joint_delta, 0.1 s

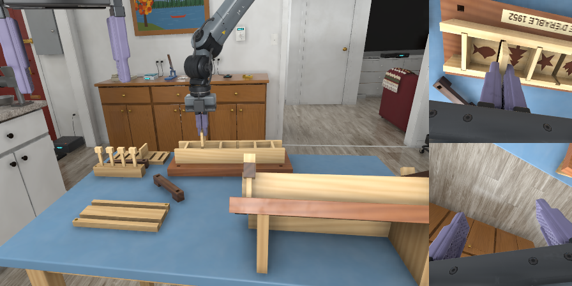R joints 124 -7 -122 117 -44 16 -149, 317 47 1227, 0 0 -100, 0 100 0, 94. L joints -20 82 -98 120 35 -33 37, -96 387 969, 0 0 -100, 54 84 0, 7. Torso joints 765. Base. Camera 680 42 1263, -83 41 -37, 46 89 -5

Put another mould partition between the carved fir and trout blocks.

L502492502492495498503493 B500500500
